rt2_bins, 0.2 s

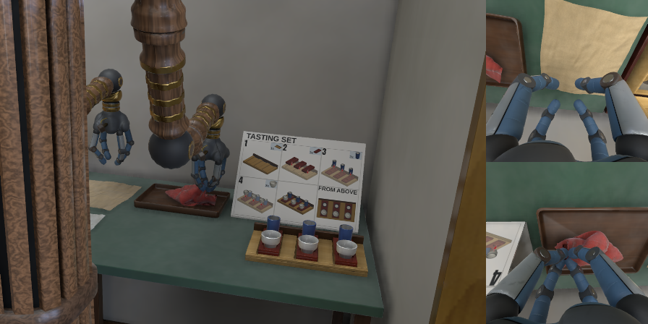R 687 -217 79, 4 3 -100, 71 70 5, 0, tips 0 -9 179, 13 3 179, -4 10 178, -14 -1 180. L 726 149 128, 6 1 -100, -79 61 -4, 49, tips 0 35 177, 34 0 177, 0 -34 177, -34 0 177. Base. Camera -776 -559 617, 95 14 -28, 17 -98 6

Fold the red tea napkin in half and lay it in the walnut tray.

0 121 129 126 133 121 122 255 128 128 128 128 128 128 128 128 128 128 128 128 131 112 128 127 129 114 193 128 127 128 127 128 128 128 131 128 129 128 128 128 128 128
